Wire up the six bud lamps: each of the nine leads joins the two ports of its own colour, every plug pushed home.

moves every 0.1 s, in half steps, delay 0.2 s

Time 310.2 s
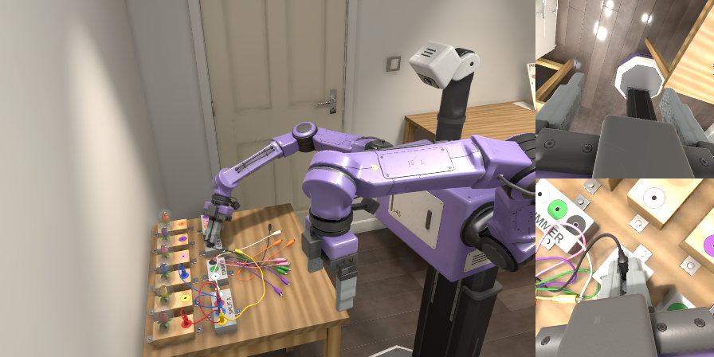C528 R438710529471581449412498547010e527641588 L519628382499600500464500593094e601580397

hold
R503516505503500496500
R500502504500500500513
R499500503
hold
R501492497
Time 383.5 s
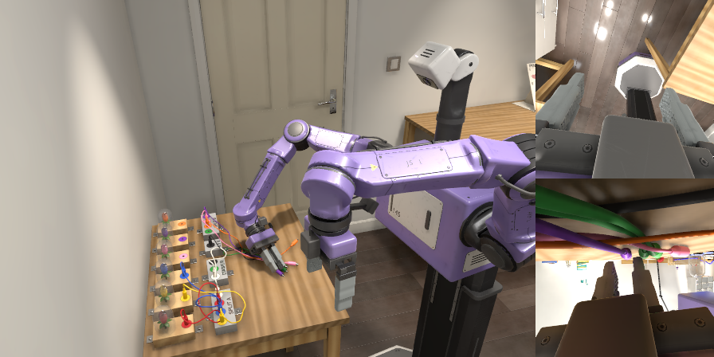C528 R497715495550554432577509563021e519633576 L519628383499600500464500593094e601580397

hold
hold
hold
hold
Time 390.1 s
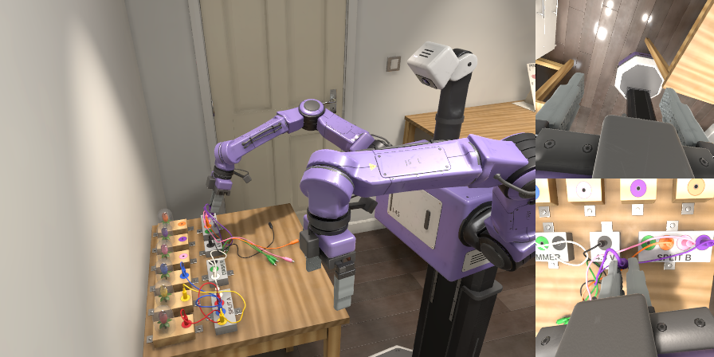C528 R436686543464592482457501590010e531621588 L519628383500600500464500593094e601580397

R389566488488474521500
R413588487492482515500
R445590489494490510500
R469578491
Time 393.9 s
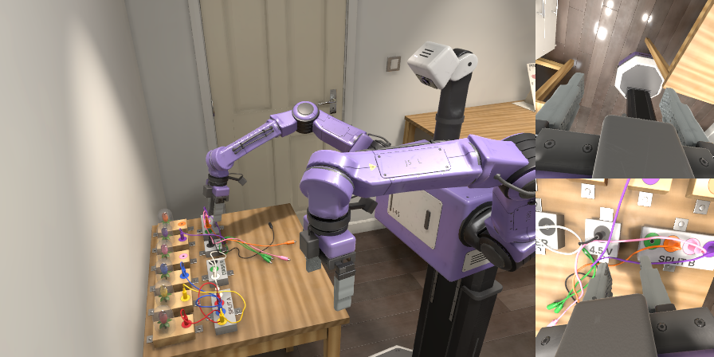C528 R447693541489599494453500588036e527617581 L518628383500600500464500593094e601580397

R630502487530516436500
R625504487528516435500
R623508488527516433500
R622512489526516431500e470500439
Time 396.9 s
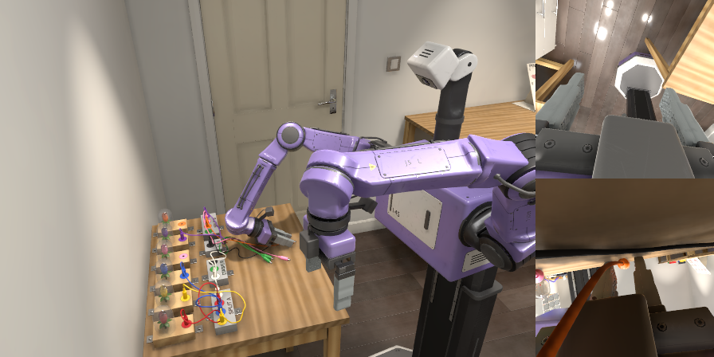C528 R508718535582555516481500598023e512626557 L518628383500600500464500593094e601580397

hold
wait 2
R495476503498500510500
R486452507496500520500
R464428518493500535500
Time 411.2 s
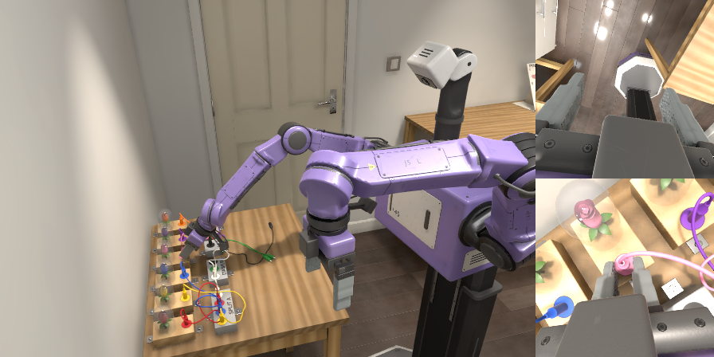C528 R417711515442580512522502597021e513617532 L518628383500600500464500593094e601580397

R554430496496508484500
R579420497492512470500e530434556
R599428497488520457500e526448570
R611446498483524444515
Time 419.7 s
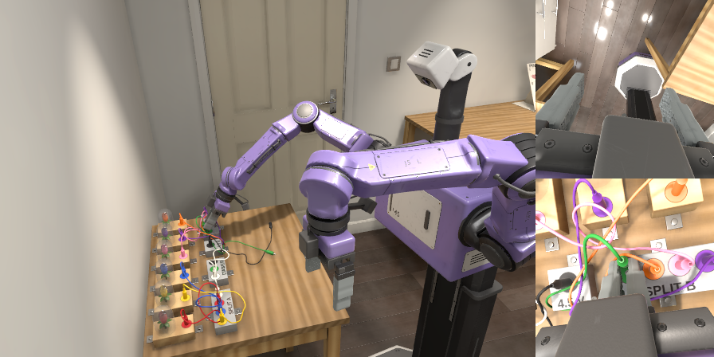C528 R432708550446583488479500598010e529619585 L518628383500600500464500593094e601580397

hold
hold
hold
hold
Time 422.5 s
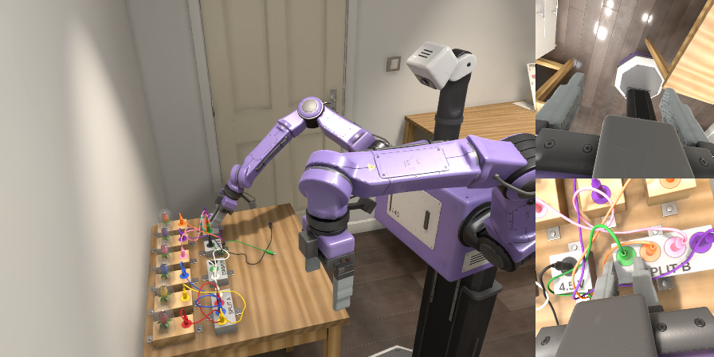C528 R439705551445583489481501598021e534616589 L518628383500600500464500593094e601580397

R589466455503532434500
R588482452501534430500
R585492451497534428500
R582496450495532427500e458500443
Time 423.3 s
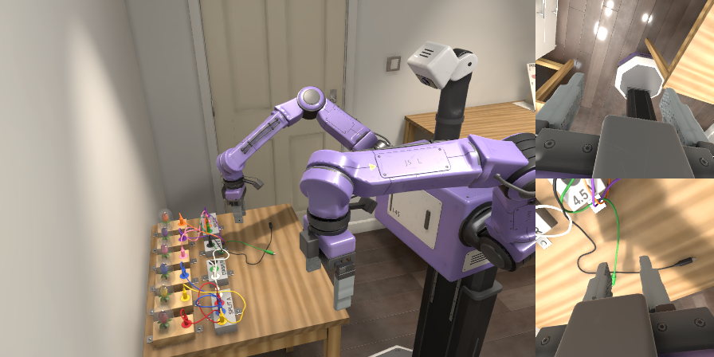C528 R469693536516599496520501598036e527605572 L518628383500600500464500593094e601580397

R566524458476528429500
R563534460473528433500
R554548464474526439500
R544560471476522447500
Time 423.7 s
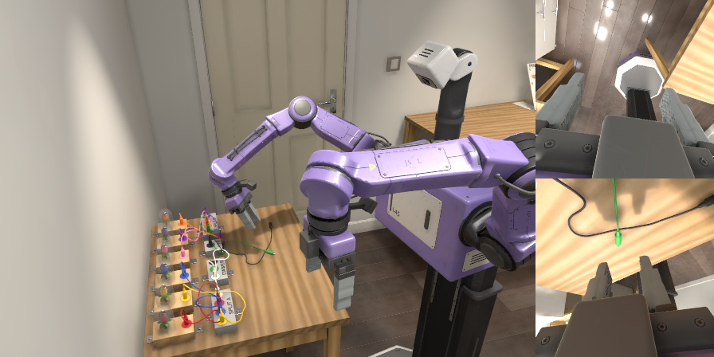C528 R480697528553582479537501593036e520614568 L518628383500600500464500593094e601580397

R530566480481516462500
R519562488486512476500
R509542496
hold
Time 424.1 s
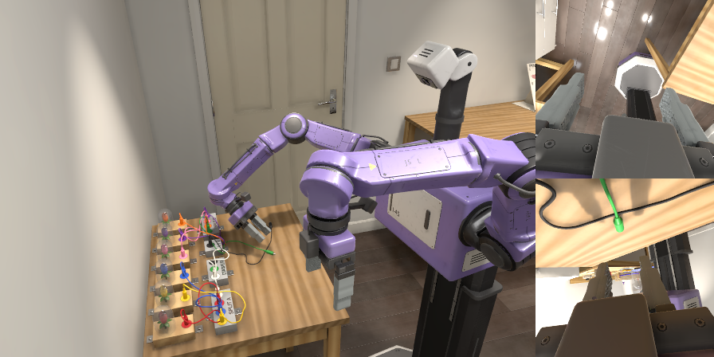C528 R487707524570560461548500588036e515627565 L518628383500600500464500593094e601580397

hold
R502500499500500500500
hold
R500502500500500500488
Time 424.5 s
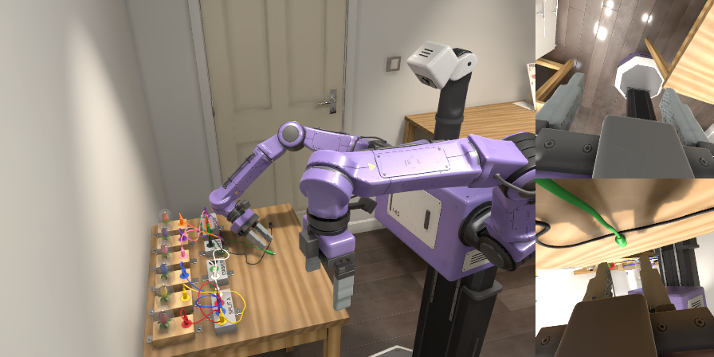C528 R488711523571557458550501587036e514629565 L518628383500600500464500593094e601580397

R504508498502500499500
R507518496
R509526496
R507532496
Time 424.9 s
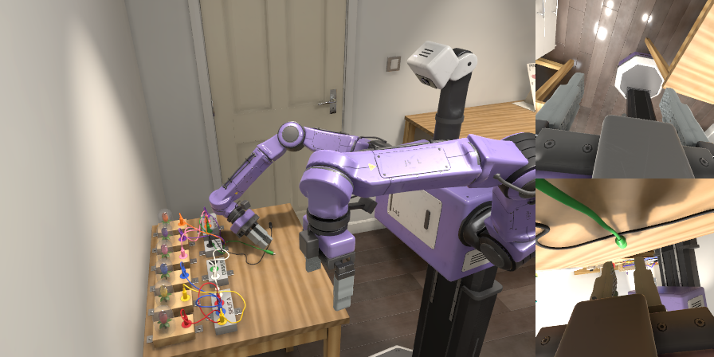C528 R489712523571557459550500587024e514630565 L518628383500600500464500593094e601580397

R504532496
R503528496502500499500
hold
R500506500
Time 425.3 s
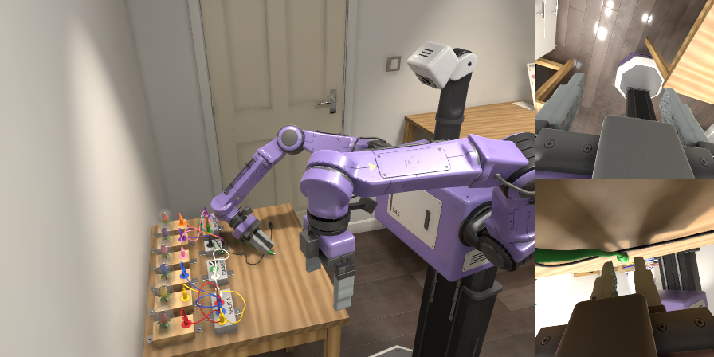C528 R490717522572557459550500587024e513633563 L518628383500600500464500593094e601580397

R501502502500500500500
R501500502500500500476
hold
hold
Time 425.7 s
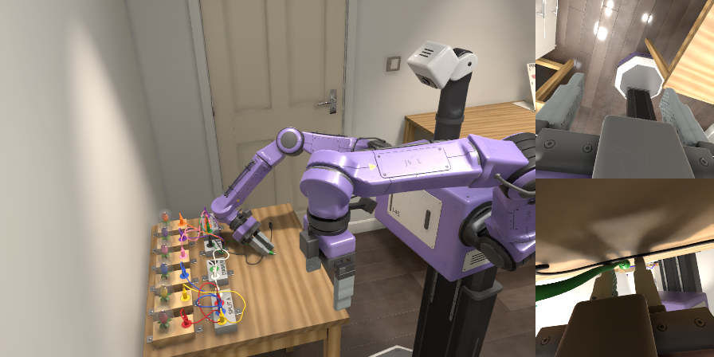C528 R490718522572557459550499587010e513633563 L518628383500600500464500593094e601580397

hold
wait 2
R496478497504496509500e508476512
R495456494510494520500
R487438487517488534500
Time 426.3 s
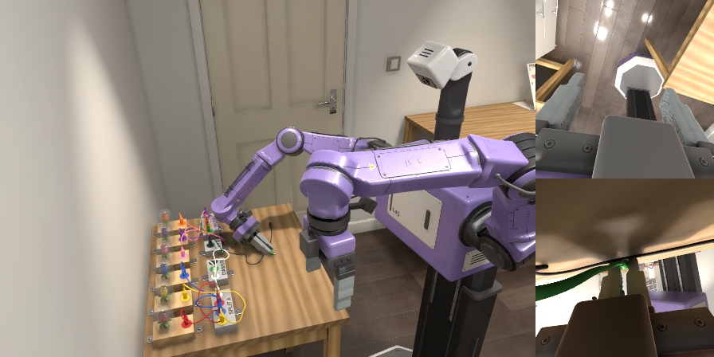C528 R490718522572557459550499587010e513633563 L518628383500600500464500593094e601580397

R479434481521482547500
R471436472524476557500
R464444469527472563500
R462454468524470566500
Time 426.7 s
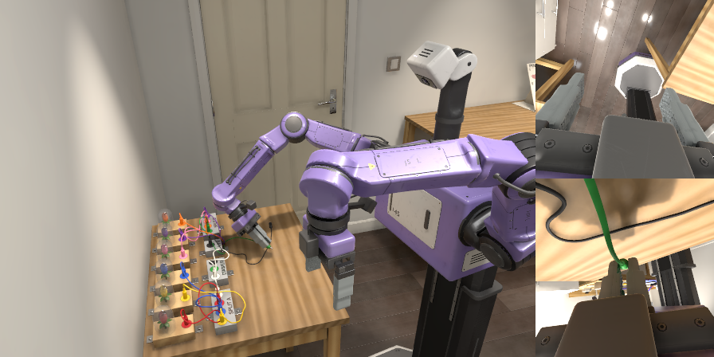C528 R486707519557578474541500591010e517617564 L518628383500600500464500593094e601580397

R459460467522470567500
R458468465517470570500
R455474464514468569500e538434470
R451482464510466569500e536444469
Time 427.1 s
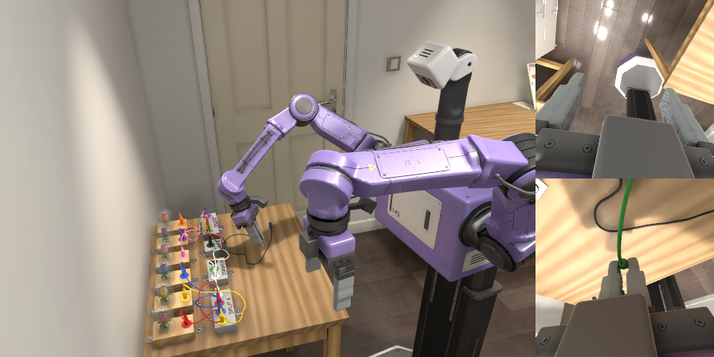C528 R479700514525597494524500597010e524601558 L518628383500600500464500593094e601580397

R447488461508466570500e533452463
R441496462503466570500e532456453
R439500463501466569500e529460437
R440506465495466563500e526464418
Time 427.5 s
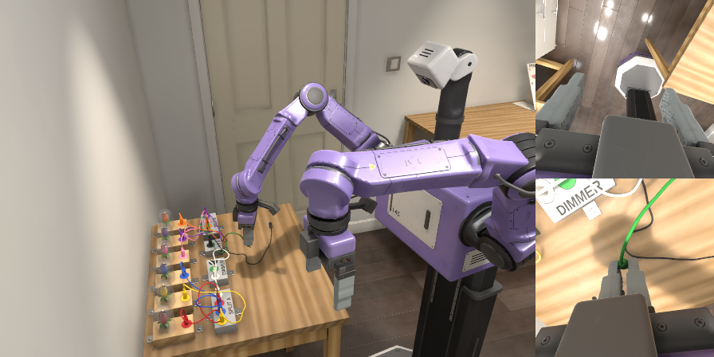C528 R470697507484599501504500600010e530592552 L518628383500600500464500593094e601580397

R444508468495468556500e530468385
R454512476493474544500
R466514481494480532500
R468522485496486520500e540526324
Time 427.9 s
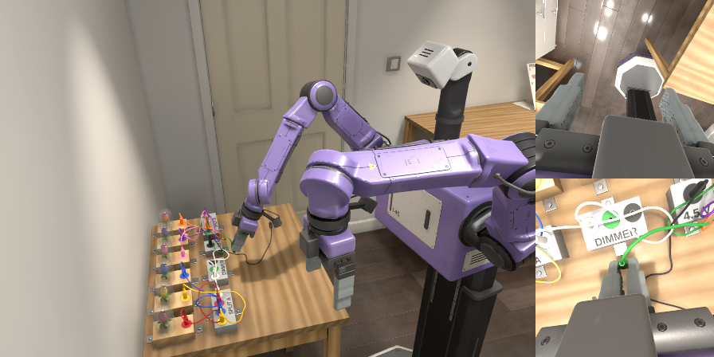C528 R461698502454589494487500599010e533588541 L518628383500600500464500593094e601580397

R462536486e511548369
R458540487e480552436
R455538491499500503500e466542481
R461526493e464526513
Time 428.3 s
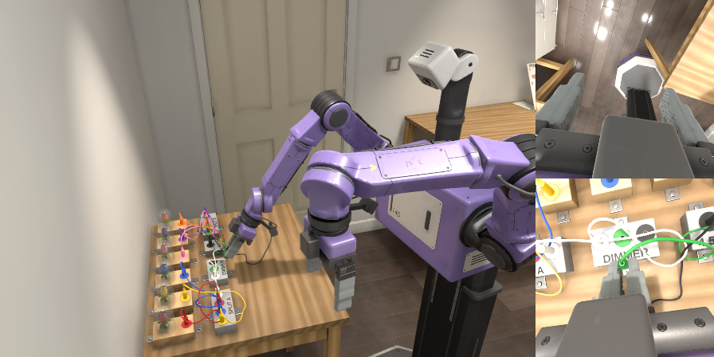C528 R454704499445583488479500598010e537593511 L519628383500600500464500593094e601580397

R465512493e464516536
R472500494
R477494494
R482494496
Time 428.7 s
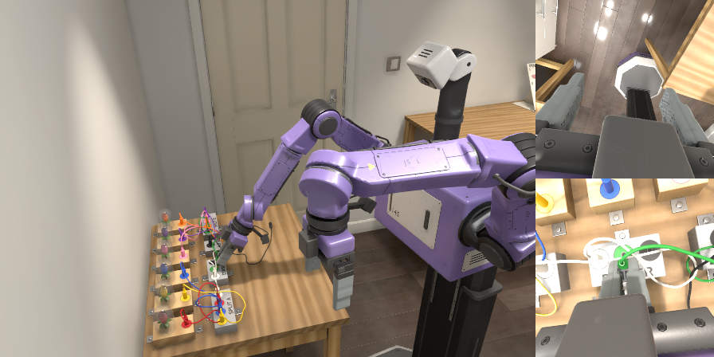C528 R448707498445582488479500598010e530596516 L518628383500600500464500593094e601580397

hold
hold
hold
hold
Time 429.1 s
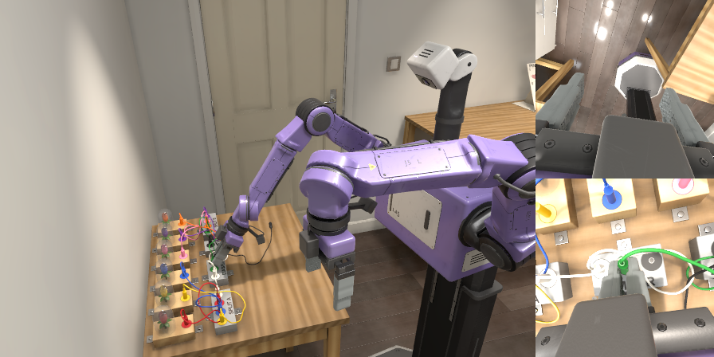C528 R446706498445582488479500598010e528597520 L518628383500600500464500593094e601580397

R500502500
R500506500
R500512500
R500516500
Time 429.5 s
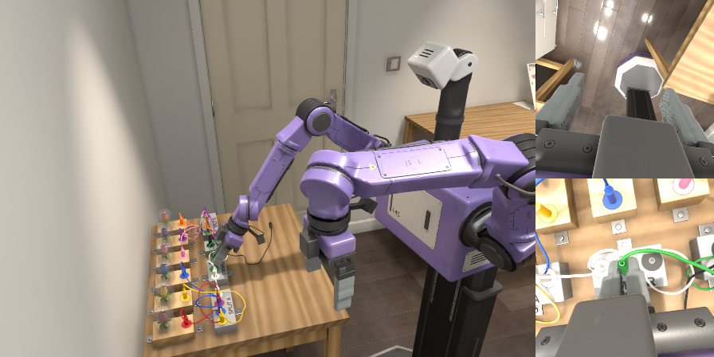C528 R446707497445582488479500598010e528597520 L518628383500600500464500593094e601580397

R500522500
R501526502e505522453
R500528500e505526448
R500532500
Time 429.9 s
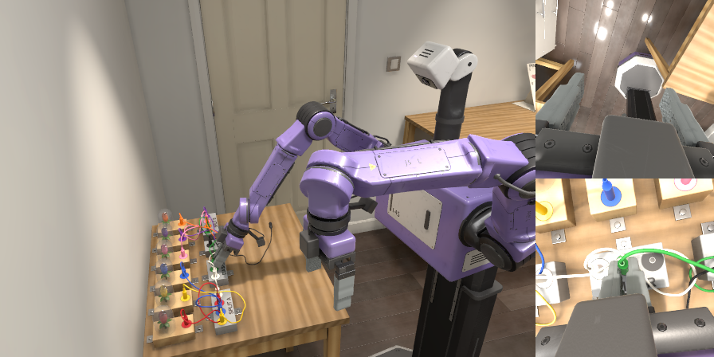C528 R446709497444582488479500598010e529599514 L519628383500600500464500593094e601580397

R500532500
hold
hold
hold
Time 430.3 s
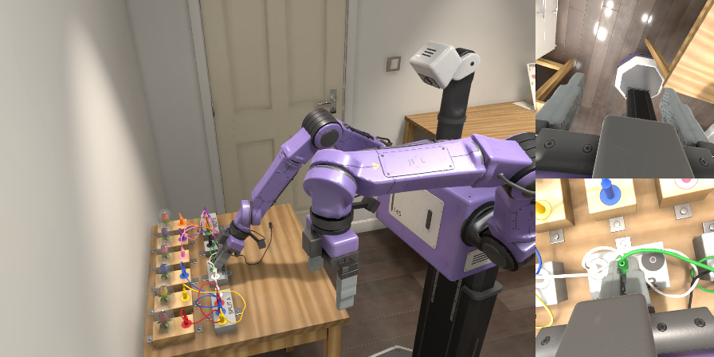C528 R446711497443581488479500598010e530602507 L519628383499600500464500593094e601580397

hold
R500510500499500498500
R500500500500500500511
R500498500
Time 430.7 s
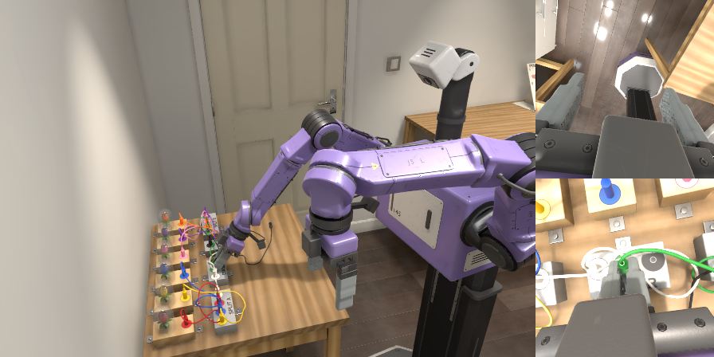C528 R446711497443581488479500598010e531602507 L519628383499600500464500593094e601580397

hold
hold
hold
hold
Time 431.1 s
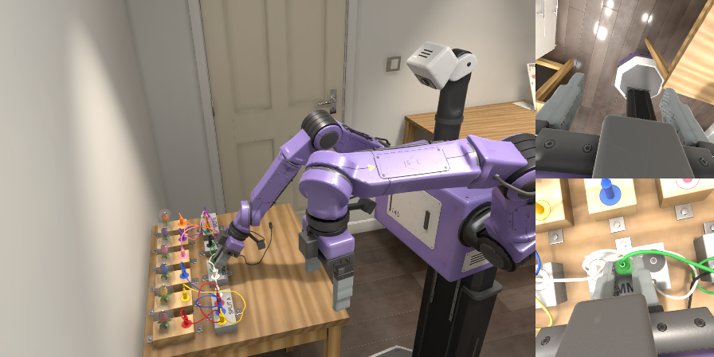C528 R446710497443581488479500598021e531602506 L518628383500600500464500593094e601580397

hold
hold
hold
R500498500498500501500
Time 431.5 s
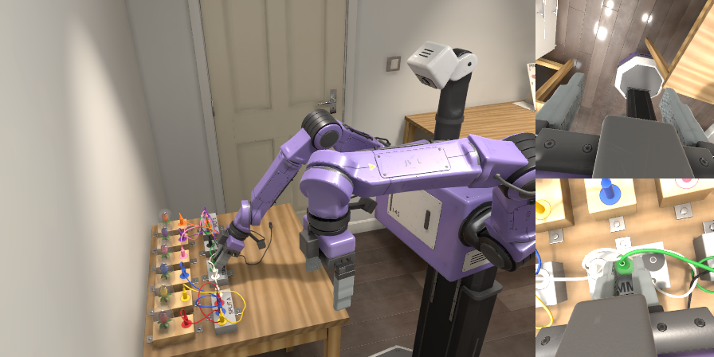C528 R446710497443581488479500598021e531601506 L518628383500600500464500593094e601580397

hold
R500500500
hold
hold
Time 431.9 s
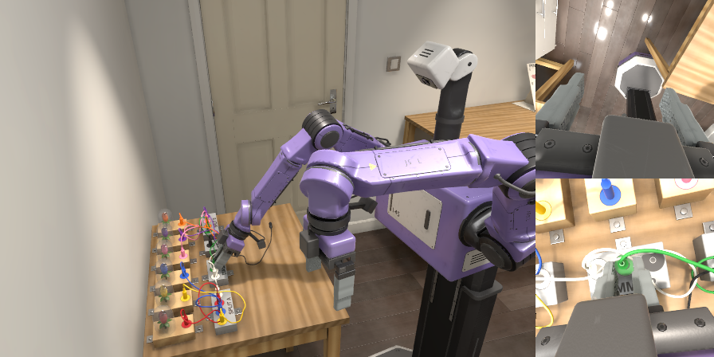C528 R446710497443581487479501598021e532602506 L518628383500600500464500593094e601580397

hold
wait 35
R503496501
R513476507501498497500
R525456514502496495500
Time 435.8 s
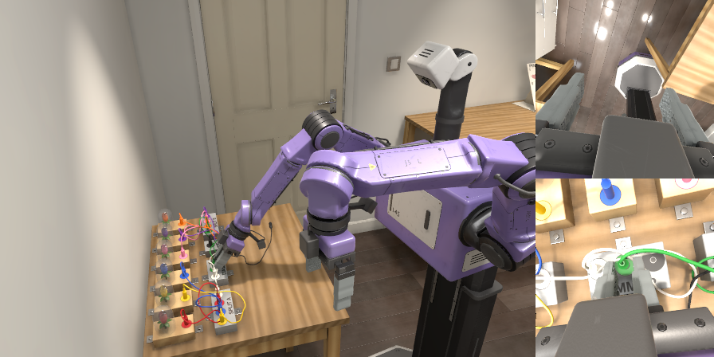C528 R446710497443581487479501598021e532602506 L518628383500600500464500593094e601580397

R529450519503492492500
R529454521504488489500
R524460521503484487500
R523464524503484487500
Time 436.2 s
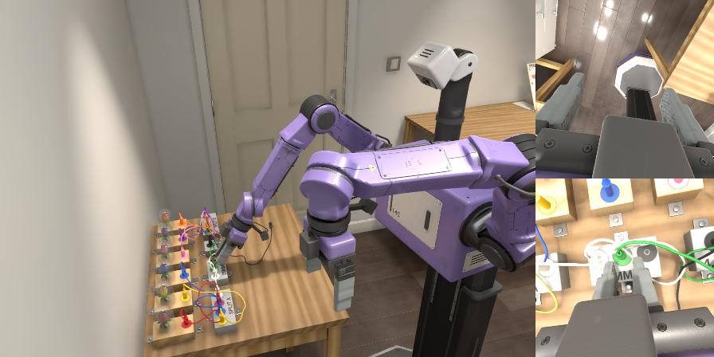C528 R450703500446583487476500597021e529593528 L519628383500600500464500593094e601580397

R525468523503484487500
R535468534508478480500
R548468556515464468500
R557472579522450458515
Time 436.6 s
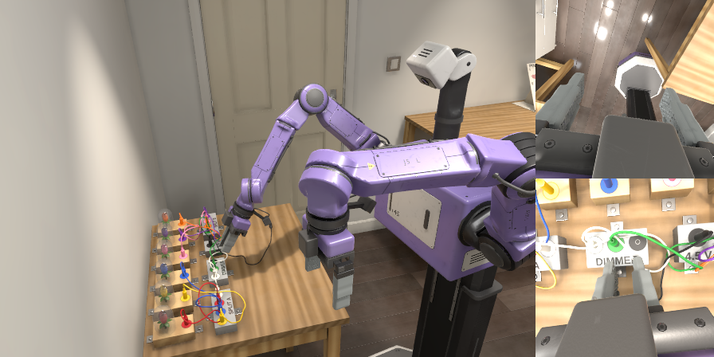C528 R454698504453587484468500595021e528593549 L518628383500600500464500593094e601580397

R562482592525442452500
R561490595531440451500
R557494592537442453500
R555498589543442456500e492508497
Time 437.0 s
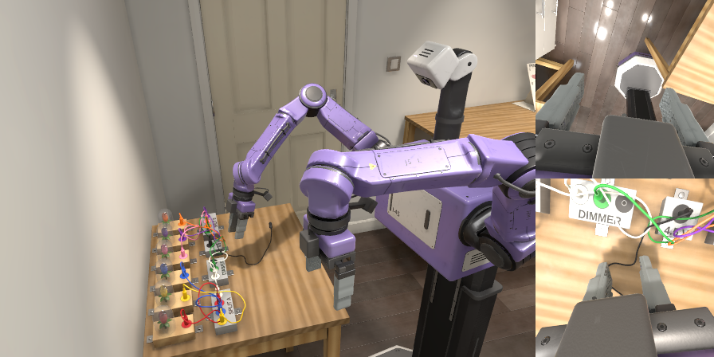C528 R464693520483598488439499579036e531602575 L518628384500600500464500593094e601580397

R553502588549444460500e488498479
R552506590554446464500e486490467
R550510591557448467500e486484458
R549514589562448471500e487482451
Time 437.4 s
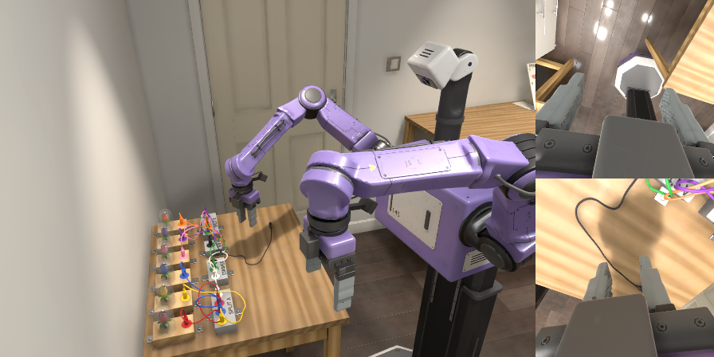C528 R474693534508599513416500554036e530603574 L518628383500600500464500593094e601580397

R547516586564450477500e487482446
R547520581567450482500e485484443
R545526581567450487500
R542538575565452492500
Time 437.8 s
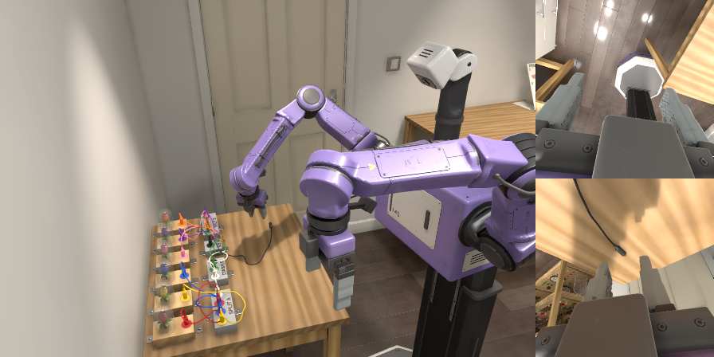C528 R481695547513588545404500529036e529601569 L518628383500600500464500593094e601580397

R537552564558456496500
R529562548548464498500e458530429
R519564529534474501500e457542441
R510554515521484501500
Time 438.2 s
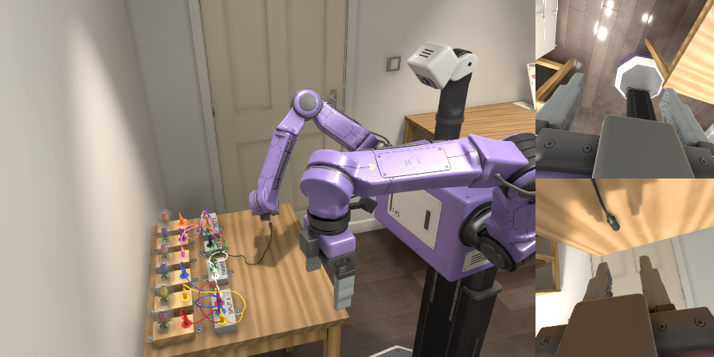C528 R489704561498562578400500498036e523602555 L518628383500600500464500593094e601580397

hold
hold
R502502499
R502500499
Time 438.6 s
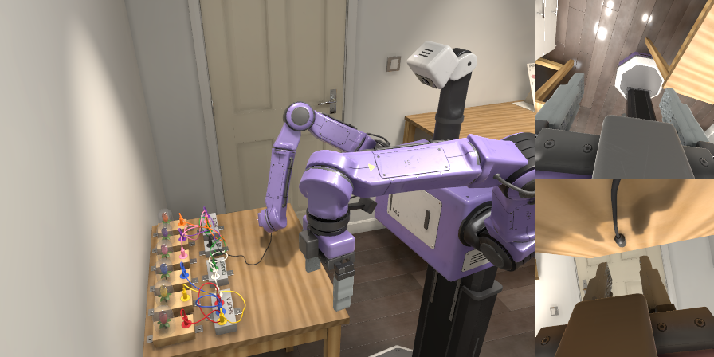C528 R490711563493555583400500491036e518607549 L518628383500600500464500593094e601580397

hold
R499504503500500500488
R499512507
R498520510502500499500
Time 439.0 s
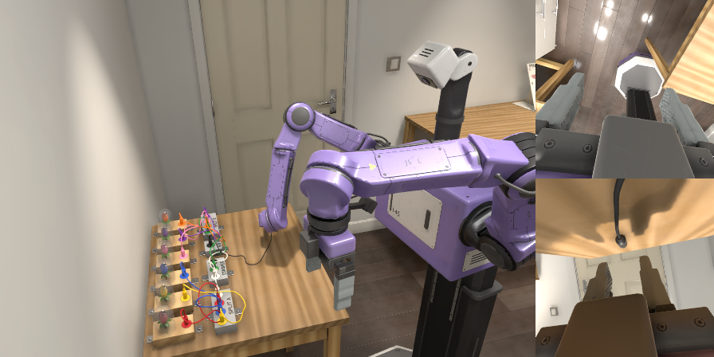C528 R491711563493555583400500491028e518607549 L518628383500600500464500593094e601580397

R499530512
R500532509
R500530504
R501520502501500502500
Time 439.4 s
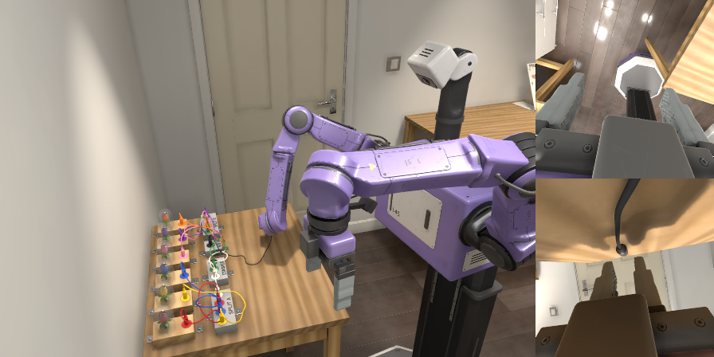C528 R490715564493554584400500491024e516610548 L518628383500600500464500593094e601580397

hold
R500504500
hold
hold
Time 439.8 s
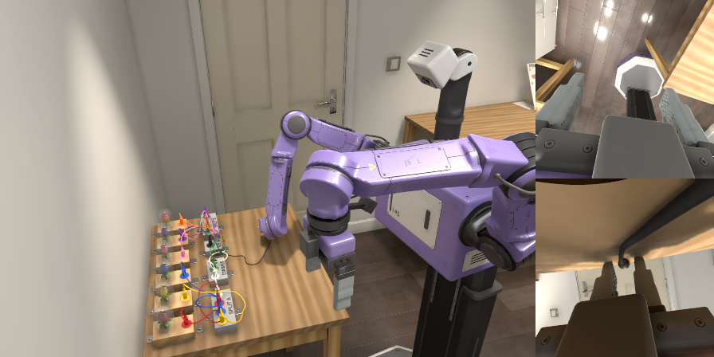C528 R490718565492554584400500491024e515612547 L518628383500600500464500593094e601580397

hold
R500500500499500498476
hold
hold
hold
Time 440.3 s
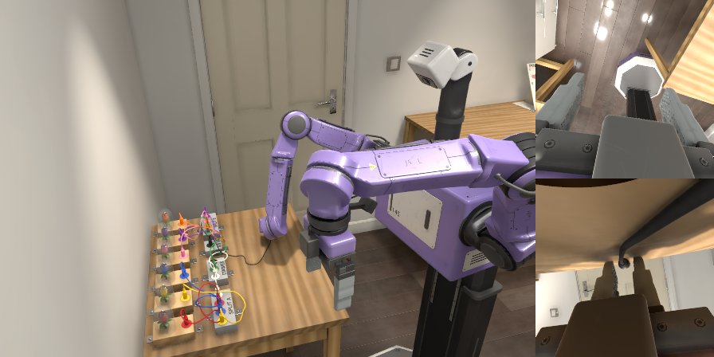C528 R490718564493554584400500491010e515612547 L518628383500600500464500593094e601580397

hold
hold
R496480497491504500500e512482530
R493458490479508499500e530460556
R485438479463514498500e548448588
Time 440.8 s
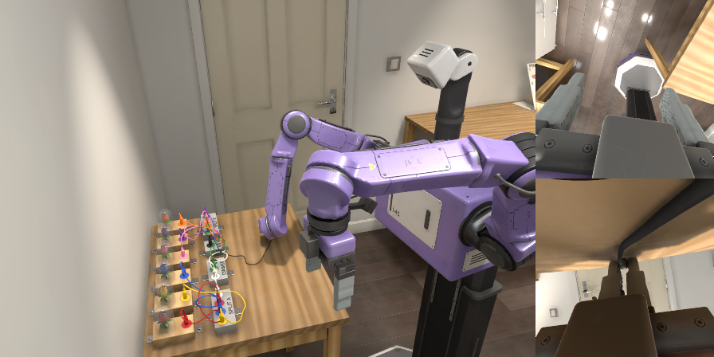C528 R490717564493555583400500492010e516611548 L518628383500600500464500593094e601580397

R480432465450520498500e556452599
R472436453442524500500e558468603
R466442445436528503500e553486597
R462452441434530506500e546504589
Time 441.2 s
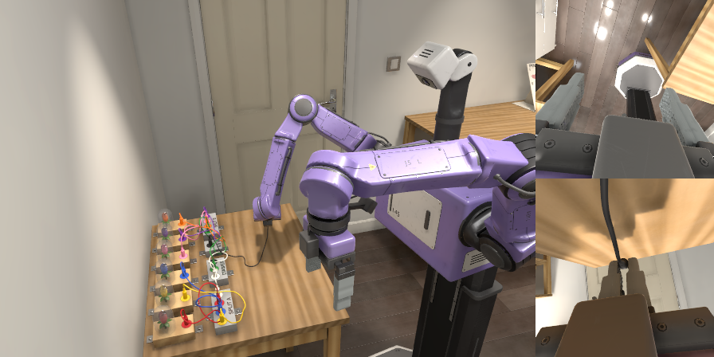C528 R487706559501575566400500502010e525603564 L519628383500600500464500593094e601580397

R459456436433530509500e540516581
R458464434434532511500e531526572
R454470431436532514500e525534564
R451478428437534518500e518538554
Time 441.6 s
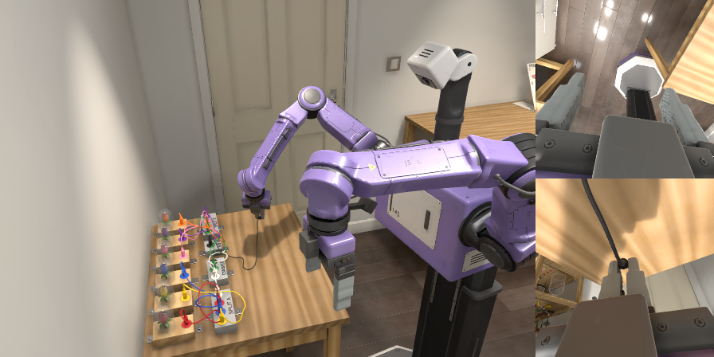C528 R480698549506595531402500521010e532605579 L518628383500600500464500593094e601580397

R446484424439534521500e514542547
R443488421442534522500e507542537
R439494419445534525500
R437500418448534526500
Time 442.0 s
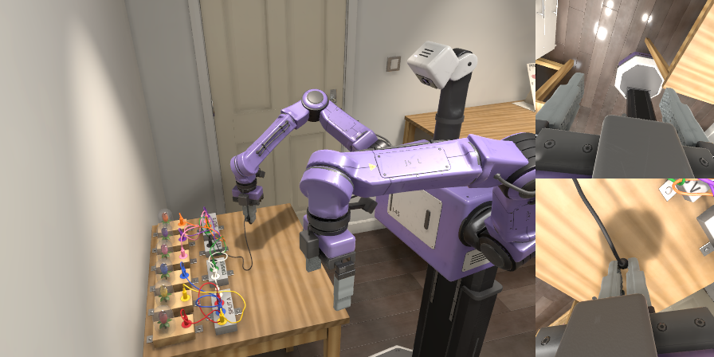C528 R471695536497600495408500540010e535611587 L518628383500600500464500593094e601580397

R436504416452534529500
R437508418456532529500
R441510422462528528500
R452512435470524524500e481510485
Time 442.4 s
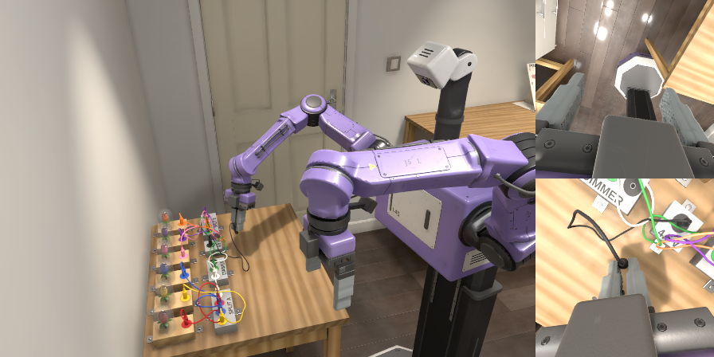C528 R461695523481594472417500556010e534615588 L518628383500600500464500593094e601580397

R460514446477518521500
R464530460486512512500
R464546469
R466552477
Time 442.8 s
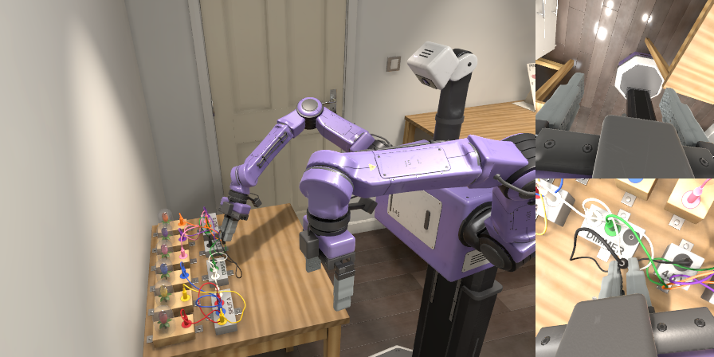C528 R452697513464584460426500567010e531617586 L518628383500600500464500593094e601580397

R468542480
R472530485
R478518487
R487508491
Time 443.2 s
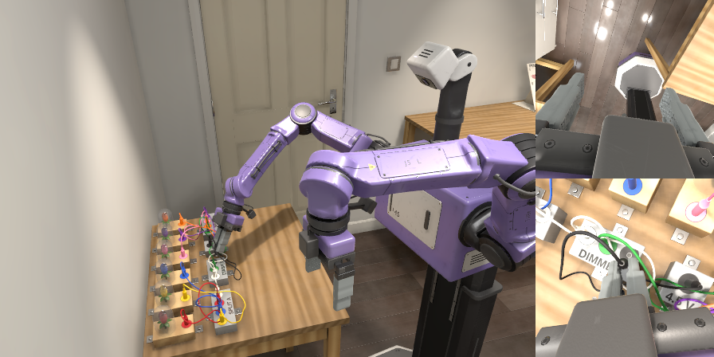C528 R446705509462583459427501568010e525619579 L518628383500600500464500593094e601580397

hold
hold
hold
hold
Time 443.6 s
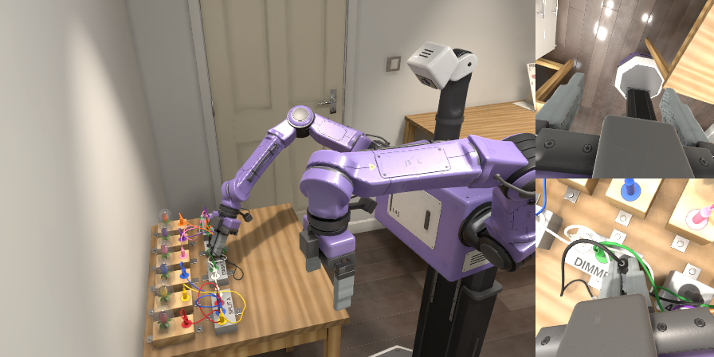C528 R444706507462583459427500568010e522621576 L518628383500600500464500593094e601580397

hold
hold
R500506500
R498510501
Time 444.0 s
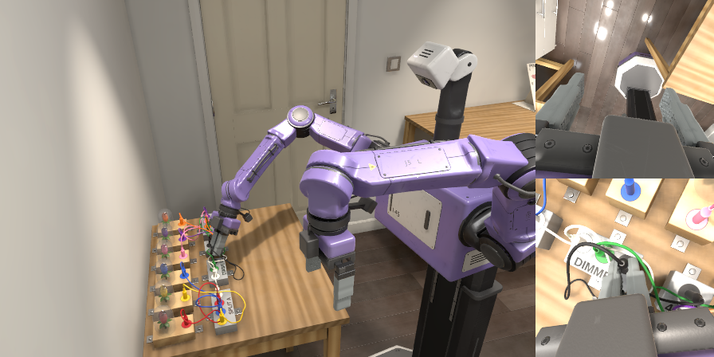C528 R444706507462583459427500568010e522621576 L518628383500600500464500593094e601580397

R498516501
R498518501
R500522500
R500524500
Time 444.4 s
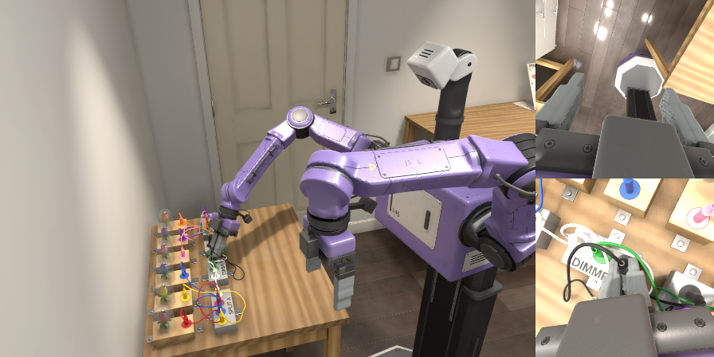C528 R443708507462583459427500568010e521622576 L518628383500600500464500593094e601580397

R500528500
R500532500
R500532500
hold
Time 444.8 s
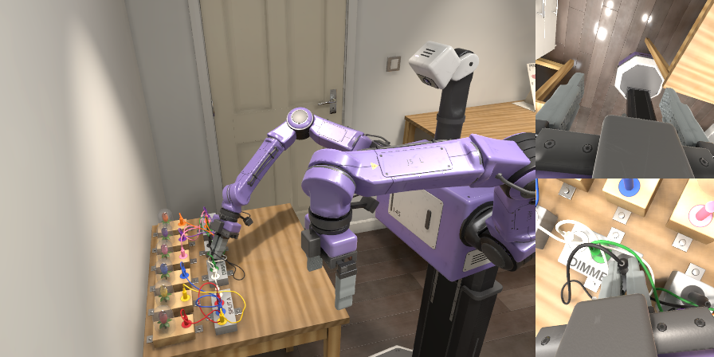C528 R443710507461582458427500568010e521622575 L519628383499600500464500593094e601580397

hold
hold
R500510500502500499500
R502500499500500500511
R502498499498500501500
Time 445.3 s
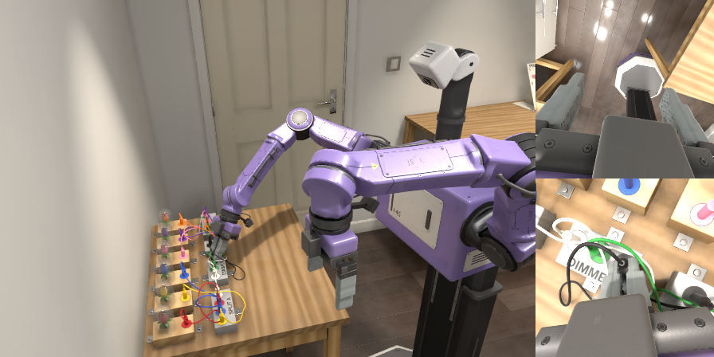C528 R443711507461582458427500568010e521623575 L519628383499600500464500593094e601580397

hold
hold
R504492503
R508472507502500499500e512490514
